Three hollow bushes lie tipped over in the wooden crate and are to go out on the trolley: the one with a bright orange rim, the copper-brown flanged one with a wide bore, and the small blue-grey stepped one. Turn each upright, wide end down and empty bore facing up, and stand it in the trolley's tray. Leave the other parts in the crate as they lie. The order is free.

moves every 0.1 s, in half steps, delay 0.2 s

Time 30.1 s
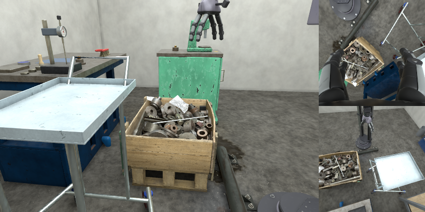C520 R553504478500600500420500440126t518426647i518574647m482574647r482426647e578443475

hold
R502500514502496501500t500506500i500494500m500494500r500506500
R507500537502490501500t500512500i500489500m500489500r500511500
R512500566504484500500i500489500m500489500r500511500
R517500588507478499500t500509499i500489499m500489499r500511499
R521500599509474500500t500506500i500490500m500490500r500510500
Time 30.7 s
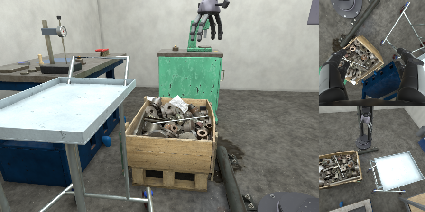C520 R554504483500600501423500437115t518435647i518566647m482566647r482434647e578443477

R523500603509472500500t500506500i500496500m500496500r500504500
R524498605510474498500
R522498604511474496500t500502502i500488501m500488501r500512501
R523498603509474495500t500497500i500498500m500498500r500502500
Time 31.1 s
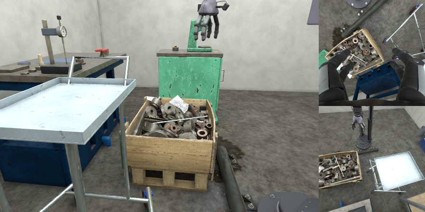C520 R558504504499600506436504423097t518443647i518556647m482556647r482444647e582443491

R526498602510472494500t500502499
R528498603510472494500t500511500i500489500m500489500r500511500
R529498601508474493500t500502499i500502499m500502499r500498499
R529498601508474493500t500504500i500494500m500494500r500506500
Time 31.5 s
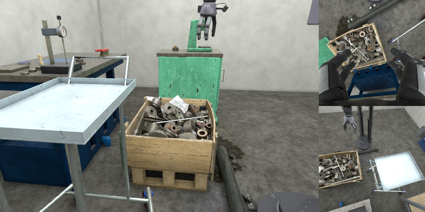C520 R563504525501599512452511413093t518444647i518553647m482553647r482447647e585443506

R528496603509472491500t500496499i500507499m500507499r500493499
R529496601510472489500t500498500
R531496600508472488500
R535496602506472487500r500497500
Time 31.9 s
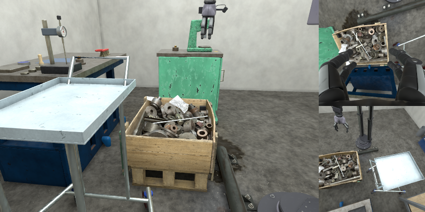C520 R569503547503598518470518406086t518448647i518550647m482550647r482450647e588443521

R533496601506472487500
R529496590505474489500
R524496570504478491500
R516498545504486493500
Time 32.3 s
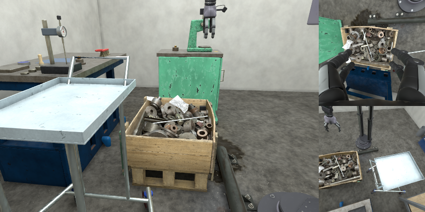C520 R576502568507597523492524403091t518446647i518553646m482553646r482446647e591443536

hold
hold
hold
R500500500
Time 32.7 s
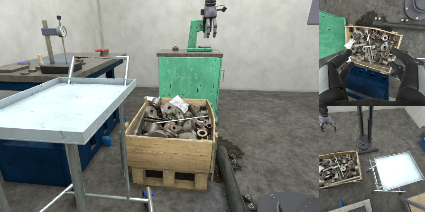C520 R578502575509596525501525403091t518446647i518553646m482553646r482446647e592443544

R500502500
R500506500
R500514500e500514500
R500522500e500520500
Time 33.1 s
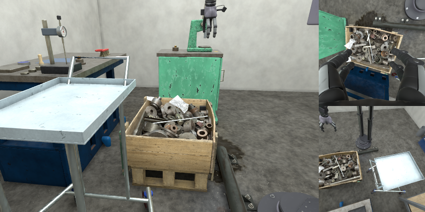C520 R578503575509596525501525403091t518446647i518553646m482553646r482446647e592443544

R500528500e500528500
R500534500e500534500
R500542500e500540500
R500548500e501544503
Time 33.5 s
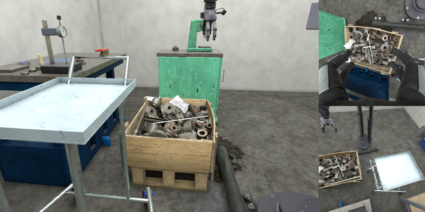C520 R578508575509596525501525403091t518446647i518553646m482553646r482446647e592449544

R500554500e501548503
R500558500e502546505
R500560500e502548505
R500558500e501546503
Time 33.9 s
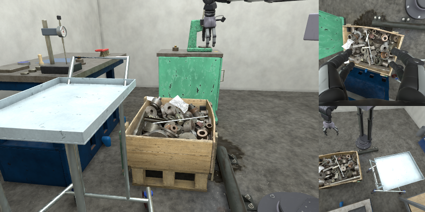C520 R578518575509597524500524403091t518446647i518553646m482553646r482446647e592459544

R500560500e501546503
R500558500e500546500
R500560500e499546502
R500558500e500546500
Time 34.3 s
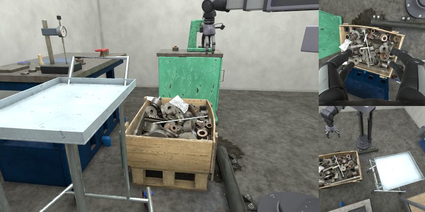C520 R578527575508597524500524403091t518446647i518553646m482553646r482446647e592466545

R500558500e500546500
R500558500e500546500
R500560500e501546503
R500560500e501546503
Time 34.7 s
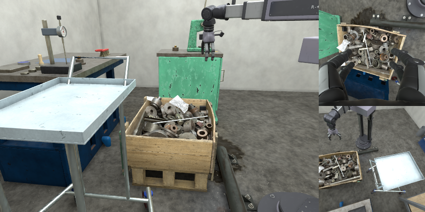C520 R578538575509597524500524403091t518446647i518553646m482553646r482446647e592478545

R500560500e501546503
R500556500e500546500
R500558500e500546500
R500558500e499546502
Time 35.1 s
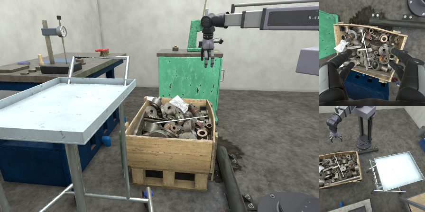C520 R578548575509597524500524403091t518446647i518553646m482553646r482446647e592489545

R500560500e501546503
R500560500e501546503
R500558500e500546500
R500556500e500546500
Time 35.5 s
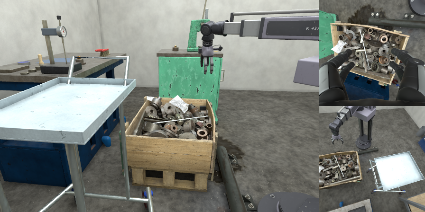C520 R578557575508597524500524403091t518446647i518553646m482553646r482446647e592496545

R500558500e500546500
R500560500e501546503
R500558500e501546503
R500556500e500546500
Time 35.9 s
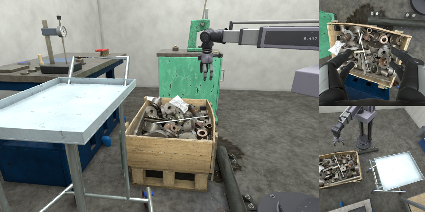C520 R578568575509597524500524403091t518446647i518553646m482553646r482446647e592509545

R500560500e500546500
R500560500e499546502
R500558500e499546502
R500558500e500546500
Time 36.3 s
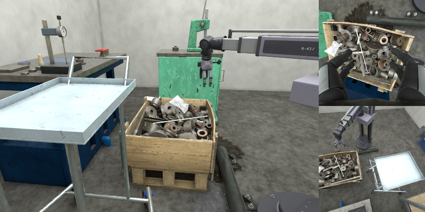C520 R578578575509597524500524403091t518446647i518553646m482553646r482446647e592519545

R500558500e500546500
R500558500e499546502
R500558500e500546500
R498556499e500546500
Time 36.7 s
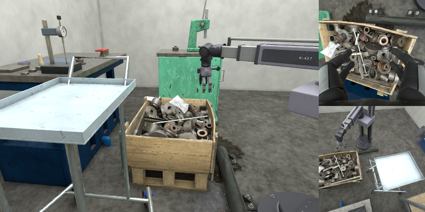C520 R578587575509597524500524403091t518446647i518553646m482553646r482446647e592526545

R500554500e498546499
R500548500e499546497
R500538500e499540497
R498526499e498526499
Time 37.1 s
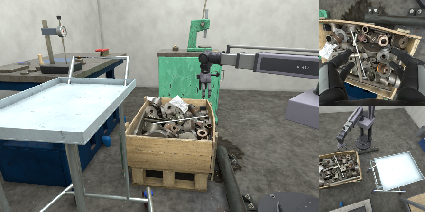C520 R578597575509597525500525403091t518446647i518553646m482553646r482446647e592536544

R500516500e500516500
R500510500e502510501
hold
hold
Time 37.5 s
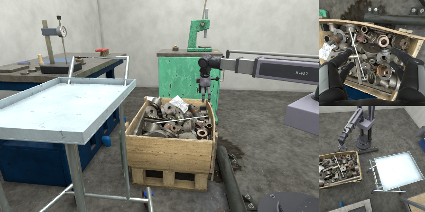C520 R578602575509596525501525403091t518446647i518553646m482553646r482446647e592543544

hold
R500502500
R500508500e500508500
R500520500e500520500
R500532500e502532501
R500544500e501540503
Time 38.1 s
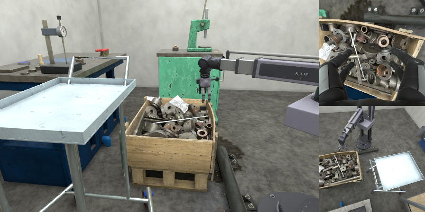C520 R578603575509596525501525403091t518446647i518553646m482553646r482446647e592543544

R500554500e503546504
R500560500e502546505
R500560500e502548505
R500560500e501546503
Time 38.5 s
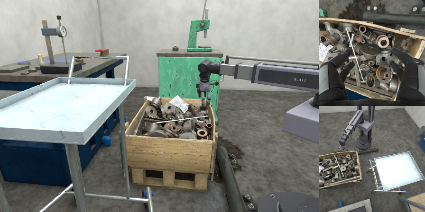C520 R578610575509596525500525403091t518446647i518553646m482553646r482446647e592551544

R500558500e502546501
R500556500e500546500
R500560500e501546503
R500558500e501546503
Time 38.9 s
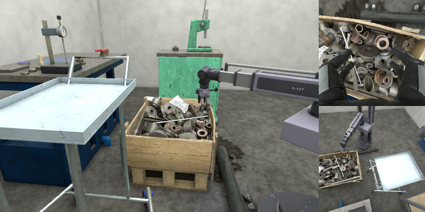C520 R578621575508597524500524403091t518446647i518553646m482553646r482446647e592561545

R500560500e501546503
R500556500e500546500
R500556500e500546500
R500558500e500548500
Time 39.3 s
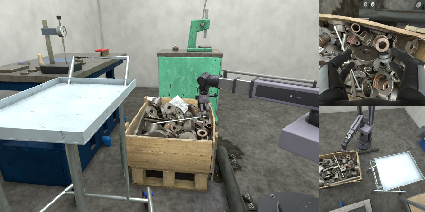C520 R578632575508597524500524403091t518446647i518553646m482553646r482446647e592574545

R500560500e501548503
R500556500e501546503
R500552500e500546500
R500542500e500544496
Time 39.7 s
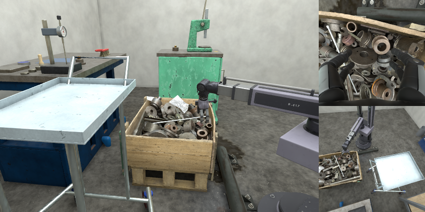C520 R578641575509597524500524403091t518446647i518553646m482553646r482446647e592581544

R500530500e499530497
hold
hold
hold
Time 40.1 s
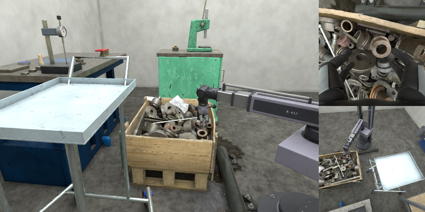C520 R578650576509596525501525403091t518446647i518553646m482553646r482446647e592590544

hold
R503502486497500501500
R506502474
R505502480
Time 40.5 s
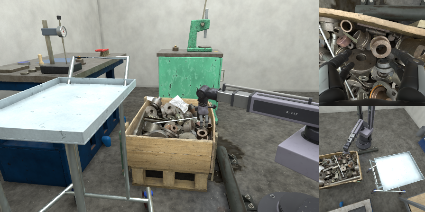C520 R578649575509596525501525403091t518446647i518553646m482553646r482446647e592590544

R502500492
hold
hold
R500502500
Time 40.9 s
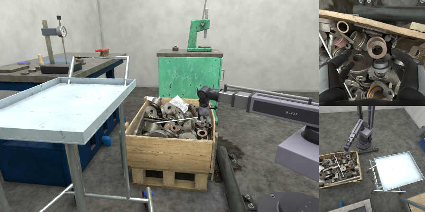C520 R579650572509597524500524403091t518446647i518553646m482553646r482446647e593590541

R500510500e499510502
R500524500e499524502
R500540500e498538504
R500554500e500546504
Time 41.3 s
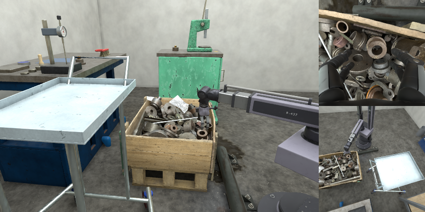C520 R579652572509597524500524403091t518446647i518553646m482553646r482446647e593592541

R500560500e499548506
R500558500e499546506
R500558500e498546504
R500556500e499546502
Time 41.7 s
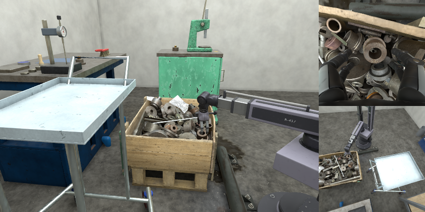C520 R579662572508597523500523403091t518446647i518553646m482553646r482446647e593602542

R500552500e498546499
R500538500e497540496
hold
hold
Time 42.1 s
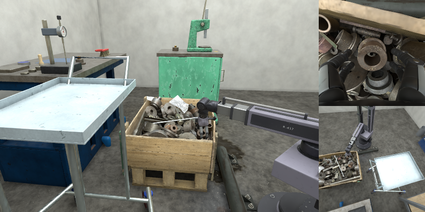C520 R579671572508597524500524403091t518446647i518553646m482553646r482446647e593610542

hold
hold
hold
Rt500506500i500496500m500496500r500504500
Rt500507500i500494500m500494500r500505500
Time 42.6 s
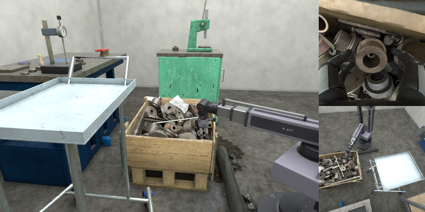C520 R579671572509597524500524403091t518446647i518553646m482553646r482446647e593612541

hold
Rt500502500i500494500m500494500r500505500
Ri500494500m500494500r500505500
Rr500505500
Rt500502500i500495500m500495500r500505500
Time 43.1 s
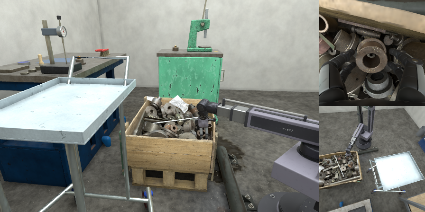C520 R579672572509597524500524403078t518452647i518547646m482547646r482451647e593612541

Rt500503500i500495500m500495500r500505500
Rt500504500i500495500m500495500r500505500
Rt500504500i500495500m500495500r500505500
Rt500505500i500495500m500495500r500505500
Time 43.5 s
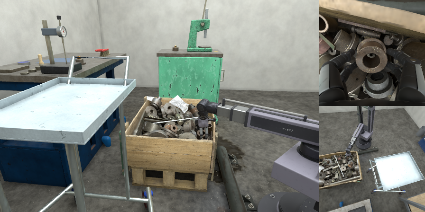C520 R579672572509597524500524403072t518454647i518542646m482542646r482456647e593612541

Rt500505500i500500501m500500501r500505500
Rt500505500i500500501m500500501r500500499
Rt500505500i500501500m500499500r500499500
Rt500505500m500500499r500499500
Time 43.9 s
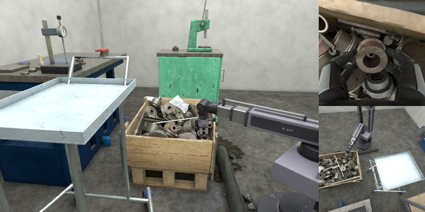C520 R579672572509597524500524403064t518460647i518540647m482540647r482461647e593612541

Rt500505499
Rt500507499i500489499m500489499r500511499
Rt500516496i500472494m500472494r500526494
Rt500525493i500459487m500458488r500539488
Rt500526492i500459487m500457487
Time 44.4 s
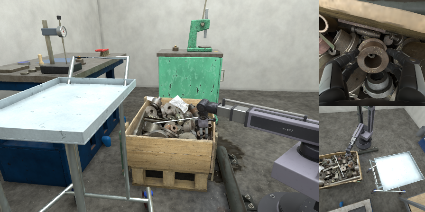C520 R579672572509597524500524403060t518465646i518541647m482542647r482463646e593612541

Rm500458487
hold
Rm500460488r500536488
hold
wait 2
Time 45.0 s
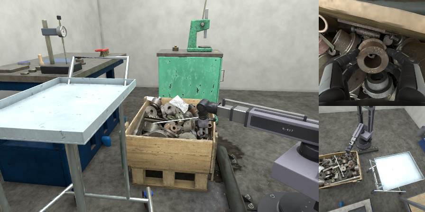C520 R579672572509597524500524403056t519466646i518539646m482540646r482465646e593612541

R499496502
R499488502e498490504
R499480502e499482502
R500472500e500474500
R501458498e498468495
R501452498e496462494
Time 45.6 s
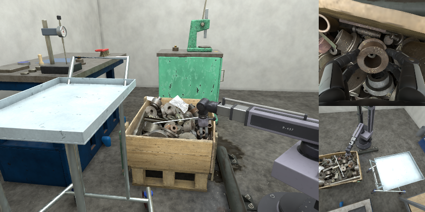C520 R579670572509597524500524403056t519466646i518539646m482540646r482464646e593610541

R499448497e497458496
R499446497e497456496
R501440498e498452495
R501436498e496454494
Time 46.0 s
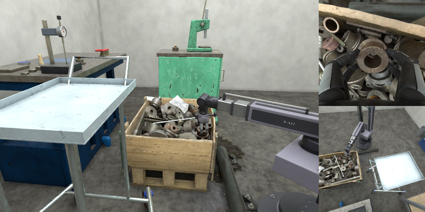C520 R579660572509597524500524403056t519466646i518539646m482540646r482464646e593599541

R500434500e496454494
R498434499e497454496
R500432500e497454496
R501434498e499454497
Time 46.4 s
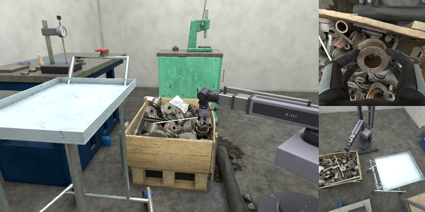C520 R579651572509596526501526403056t519466646i518539646m482540646r482464646e593592540

R501434498e498454499
R501436498e498454499
R501434498e498454499
R501434498e498454499
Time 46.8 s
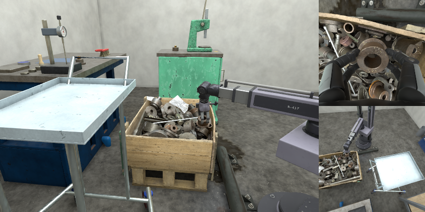C520 R579640572509596526501526403056t519466646i518539646m482540646r482464646e593579540

R498432499e498452499
R498434499e498454499
R500432500e498454499
R501432498e499454497
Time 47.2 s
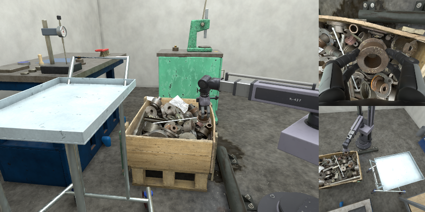C520 R579630572509596526501526403056t519466646i518539646m482540646r482464646e593569540

R501434498e498454499
R501434498e498454499
R501432498e498452499
R501432498e498452499
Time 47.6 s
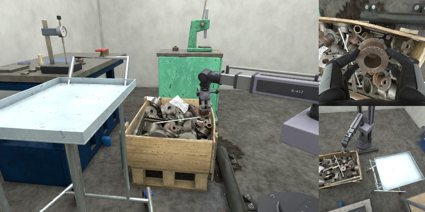C520 R579620572509596526501526403056t519466646i518539646m482540646r482464646e593559540

R498432499t499524493i501460487m501459487r501536488e498454499
R500434500e498454499
R501434498e498454499
R501434498i501460487m501460488r501536488e498454499
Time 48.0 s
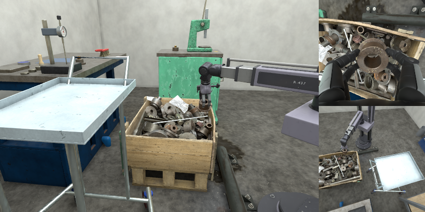C520 R579610572509596526501526404056t519466646i518539646m482540646r482464646e593549540

R499434497e498454499
R501434498e498452499
R501434498e498454499
R501434498e498454499
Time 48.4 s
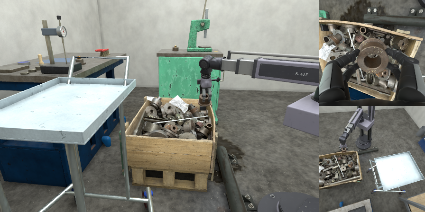C520 R579600572509596526501526403056t518466646i518539646m482540646r482464646e593539540

R498432499e496454498
R501434498e498454499
R501434498e498454499
R501434498e498454499
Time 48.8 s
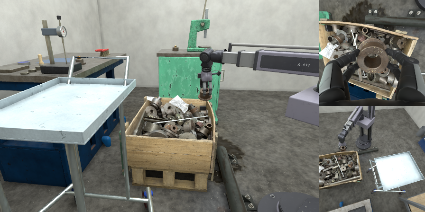C520 R579591572509596526501526403056t518466646i518539646m482540646r482464646e593532540

R500434500e498454499
R500438500e499454502
R501444498e500454504
R499452497e499460502
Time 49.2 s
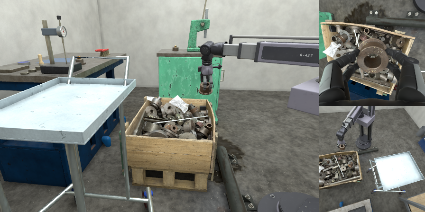C520 R579580572509596526501526403056t518466646i518539646m482540646r482464646e593519540

R499464497
R501476498
R501490498
R501496498e500506500
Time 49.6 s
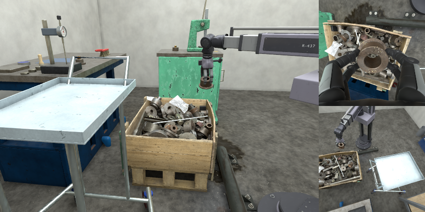C520 R579571572509597524500524403056t518466646i518539646m482540646r482464646e593511541

Re499508502
Re500508500
Re499508502
Re499508502
Re499508502
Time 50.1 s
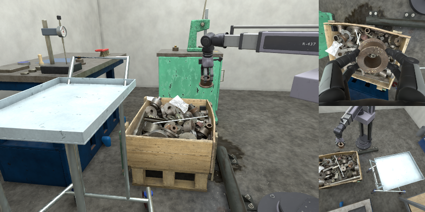C520 R579571572509597524500524403056t518466646i518539646m482540646r482464646e593511541

Re499508502
R501496498
R501490498
R501478498
R501466498e495476496
R501452498e497462496
R501442498e497456496
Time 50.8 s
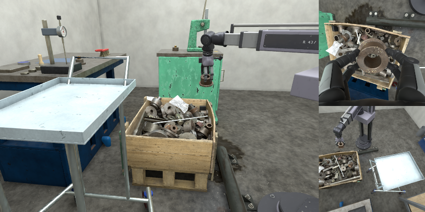C520 R579567572509597524500524403056t518466646i518539646m482540646r482464646e593507541

R498432499e495452493
R499432497e496454494
R501432498e497454496
R503434499e498454499
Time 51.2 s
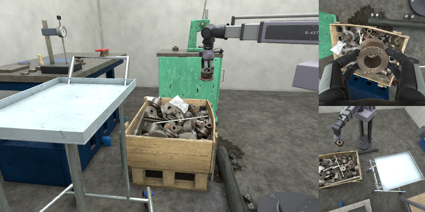C520 R579557572509596526501526403056t518466646i518539646m482540646r482464646e593498540

R501432498e498454499
R499432497e498454499
R501432498e498454499
R500434500e498454499
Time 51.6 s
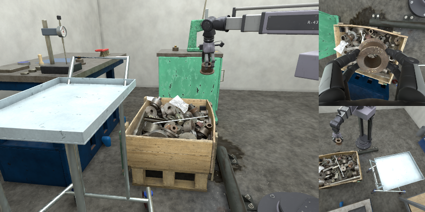C520 R579548572509596526501526403056t518466646i518539646m482540646r482464646e593490540

R501434498e498454499
R501436498e498454499
R501438498e500454500
R501446498e500454504
